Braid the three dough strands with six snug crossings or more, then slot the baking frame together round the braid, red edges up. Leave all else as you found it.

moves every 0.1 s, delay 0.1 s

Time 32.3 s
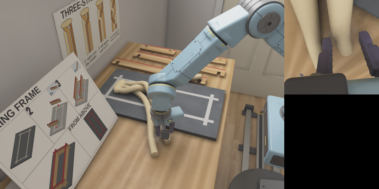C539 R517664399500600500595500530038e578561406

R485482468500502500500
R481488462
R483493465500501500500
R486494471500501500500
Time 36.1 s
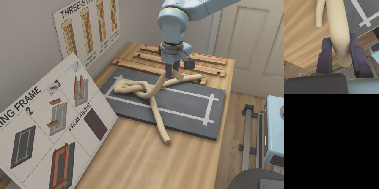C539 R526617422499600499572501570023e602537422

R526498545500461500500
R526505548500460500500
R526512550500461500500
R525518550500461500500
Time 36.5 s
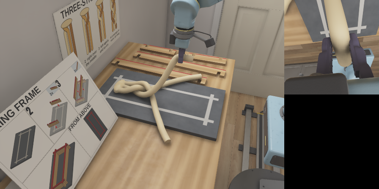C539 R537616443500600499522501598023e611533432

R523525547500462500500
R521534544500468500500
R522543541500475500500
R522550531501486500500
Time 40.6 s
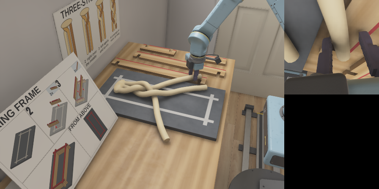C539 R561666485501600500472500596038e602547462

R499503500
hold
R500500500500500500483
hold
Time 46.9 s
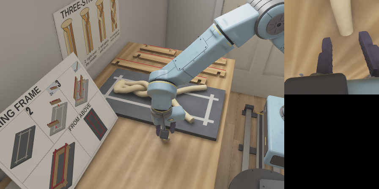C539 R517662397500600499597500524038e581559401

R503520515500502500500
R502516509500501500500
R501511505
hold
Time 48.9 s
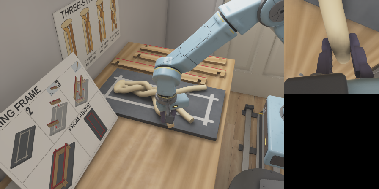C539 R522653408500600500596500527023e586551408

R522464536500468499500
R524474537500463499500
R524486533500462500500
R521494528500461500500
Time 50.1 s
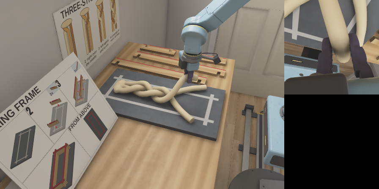C539 R548642447500600500471500596023e607536440

R519543502500504500500
R515538490500520500500
R510527486500527500500
R504516489501527500500
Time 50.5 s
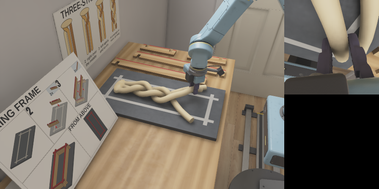C539 R555660449501600500472500596023e600541443

R501509492501524500500
R500507493500519500500
R501504496500513500500
R501502497500508500500
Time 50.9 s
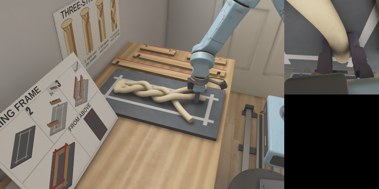C539 R556665445500600500508500600023e595543438

hold
R500501500
hold
hold
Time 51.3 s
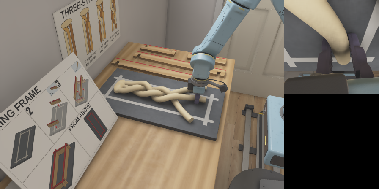C539 R556666444500600500515500599023e595544437

R500500500500500500515
hold
hold
hold
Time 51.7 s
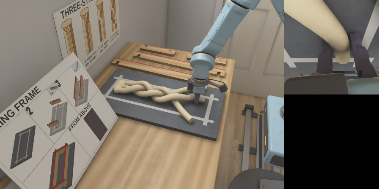C539 R556666444500600500515500599030e595544437

R500498499
R500489498
R501479497
R507477504500496500500
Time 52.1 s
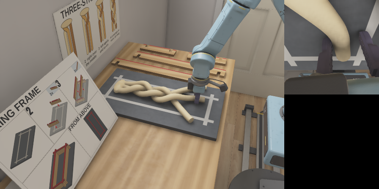C539 R556664444500600500515500599038e596543436

R514480514500491500500
R524487524500486500500
R530494529500483500500
R528497527500484500500
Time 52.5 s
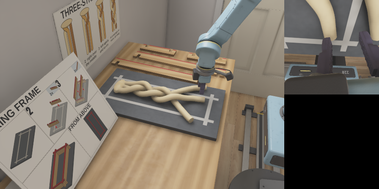C539 R562656450500600500502500600038e606537439

R522498522500487500500
R515499514500491500500
R510499509500494499500
R505499505
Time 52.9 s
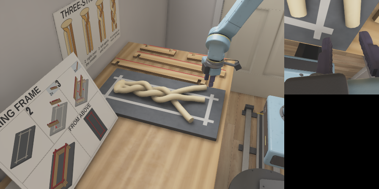C539 R572655459500600500483500598038e613535446

hold
hold
hold
R487507502500502501500
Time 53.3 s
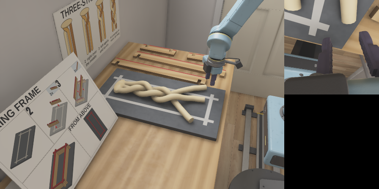C539 R574655461501600500480500598038e613534446

R475514504500504501500
R472521505500504500500
R477522504
R485519504500501501500
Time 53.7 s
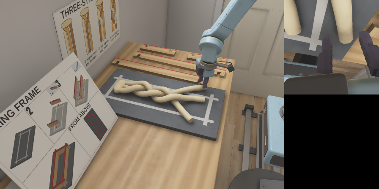C539 R565660462500600500485500599038e605539449

R492514503
R498507501
hold
R500500500
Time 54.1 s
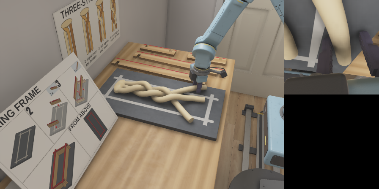C539 R561666463499600500485500599038e599544451

R500500500500500500483
hold
R500500500
hold
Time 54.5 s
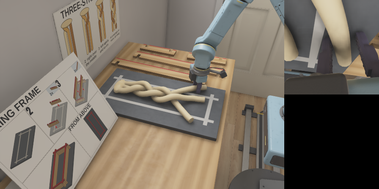C539 R561666463499600500485500599029e599544451

hold
hold
R499494503500494500500
R497485505500487500500
R492472504500485500500
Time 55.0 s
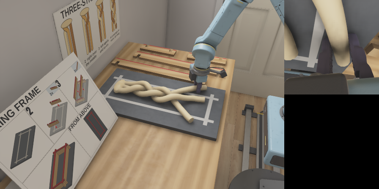C539 R561666463500600500482500598023e600544451

R487461499500488500500
R482459486500504500500
R480465474500523499500
R481476469500534499500
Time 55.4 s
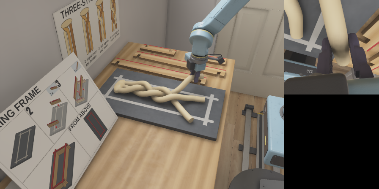C539 R556651462499600500471500596023e607538448

R486489473500537500500
R489498477500538501500
R491502480500539500500
R492505483500539500500
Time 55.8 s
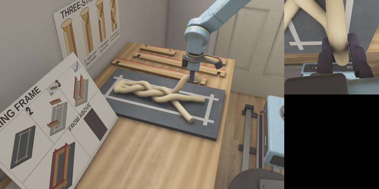C539 R549644450500600500524500597023e606536437

R492507484500538500500
R494510485500537500500
R495513486500536500500
R499519485500531500500
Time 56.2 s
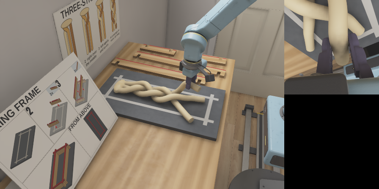C539 R546647443500600500573500568023e601538429

R503526484501523500500
R506529487501509500500
R508527492500496500500
R507521496499493500500
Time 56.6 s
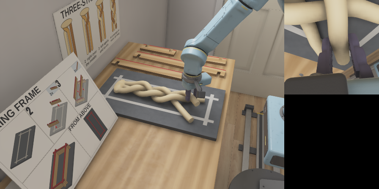C539 R547658436500600501591500541023e595542423

R504513497500493500500
R502506499500496500500
hold
hold
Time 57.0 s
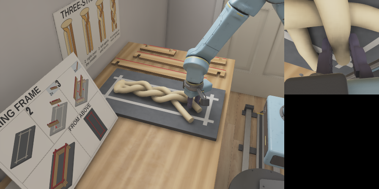C539 R549664435500600500587500549023e592545424

hold
R500500500500500500515
hold
hold
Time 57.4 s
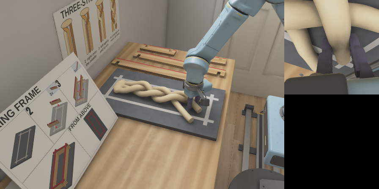C539 R549664435500600500587500549026e592545425

hold
R500498500
R498489499
R496479496
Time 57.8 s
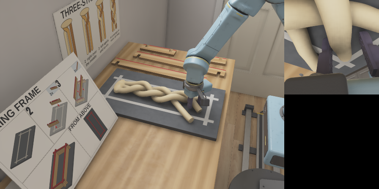C539 R549664435500600500587500549038e592545425

R494477488
R493483478500499500500
R490491465500498500500
R488497458500498500500
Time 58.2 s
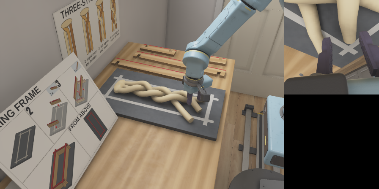C539 R547655430500600500587500549038e597541421

R489501460500498500500
R491501468
R494500478
R496501486
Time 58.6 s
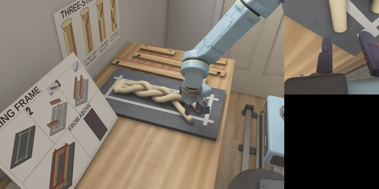C539 R543655413500600500586500552038e596542412

R498501494
hold
hold
hold
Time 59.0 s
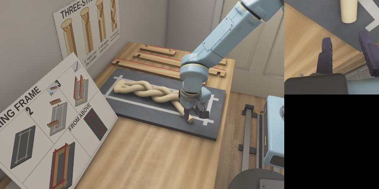C539 R542655410500600500586500552038e596543410

R498506513500502500500
R495514526500504500500
R495520531500504500500
R496522526500504500500
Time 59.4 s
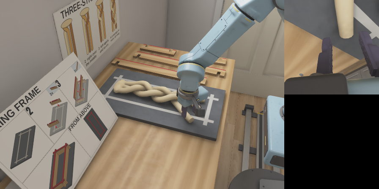C539 R540659417500600500588500548038e593545412

R498519518
R500515510
R501508503500500500500
R500502500
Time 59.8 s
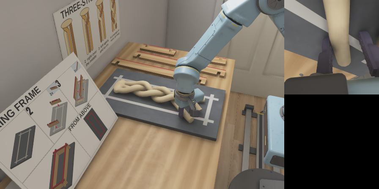C539 R540667424500600500589500546038e587549417

hold
R500500500500500500483
hold
hold
hold
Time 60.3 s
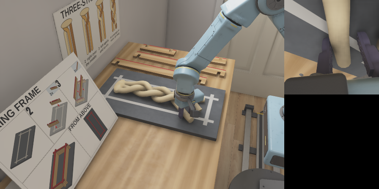C539 R539667424500600500589500546031e586550417

hold
hold
R503487504500497500500
R506475509500494500500
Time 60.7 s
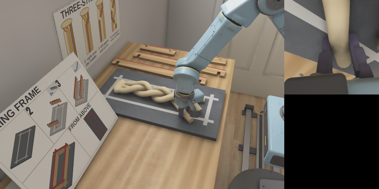C539 R540666424500600500589500546023e586550417

R507475512500487500500
R504483511500481500500
R502489508500481500500
R503492506500483500500
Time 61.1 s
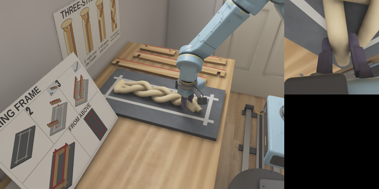C539 R542657428500600500577500564023e593544421

R503495506500482500500
R503496506500479499500
R503496506500478500500
R503497505500479500500
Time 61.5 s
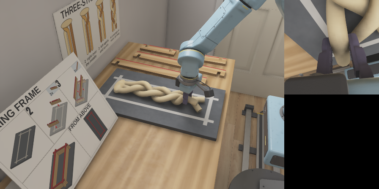C539 R543655431500600500555500584023e595542426

R505497506500477500500
R505498507500476500500
R506498507500476500500
R506499506500476500500
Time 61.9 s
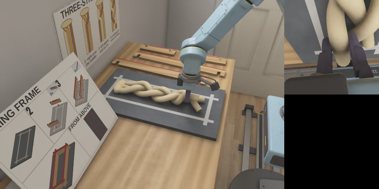C539 R545654434500600500523500597023e597541430

R507499506500472500500
R509499508500468500500
R510501509500468500500
R511503509500471500500
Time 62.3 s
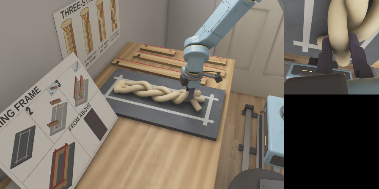C539 R548654437500600500479500598023e600540436

R511504507499477500500
R511505506499482500500
R509505504500487500500
R506504502500492500500
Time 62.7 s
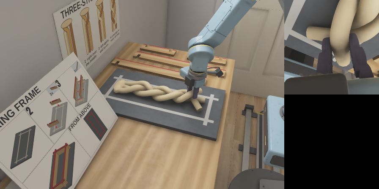C539 R552656440500600500448500586023e601540441

R504503501500497500500
hold
hold
hold
R502502500499501499506
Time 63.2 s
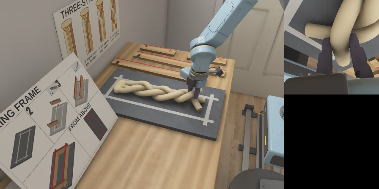C539 R553656440499600501444499583023e602539442

hold
hold
hold
R501496500
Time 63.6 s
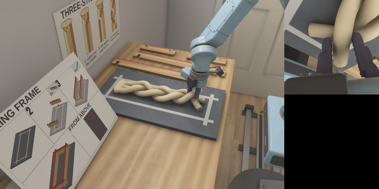C539 R554656440499600500444499583029e602539442

R501484499
R498477506500499499500
R493478519500495499500
R486485535500491500500
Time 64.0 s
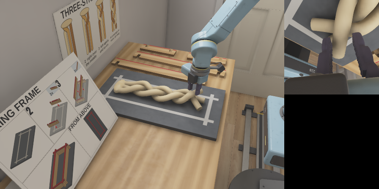C539 R554650441500600500443500582029e606537442

R480492548499488500500
R477497556499485500497
R476500560500483500500
R477501558500483500500
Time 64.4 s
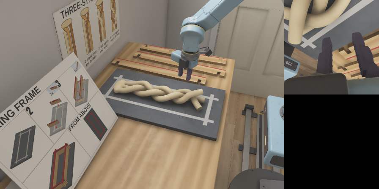C539 R546645460500600500430500571029e606540453

R477501556500484500500
R479502553500485500500
R482502547501487500500
R485502538501490501500
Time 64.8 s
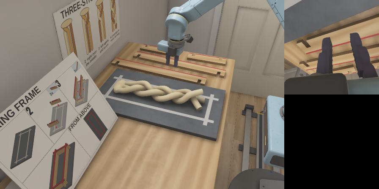C539 R536646484501600499415501552026e601550467

R487502530500492501500
R491501523500494500500
R494501514500496500500
R496501508
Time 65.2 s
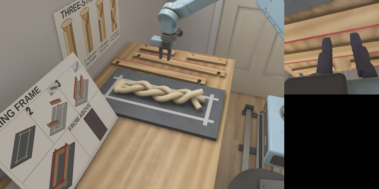C539 R530646498500600500409500541026e598558474

R498501503500499500500
hold
hold
hold
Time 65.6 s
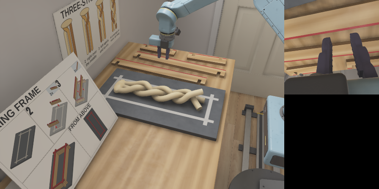C539 R529647500500600500408500539026e597559476

B500497500
B500489500
B500477500
R501500502 B500465500
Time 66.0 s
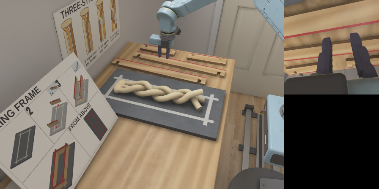C539 R530646503500600500408500539026e598559477

B500454500
B500446500
B500441500
B500439500
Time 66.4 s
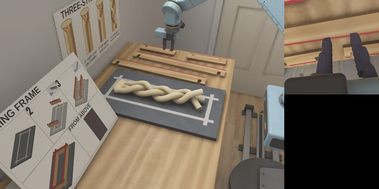C539 R537646523500600500408500539026e604559495

B500437500
B500440500
B500444501
B500451501
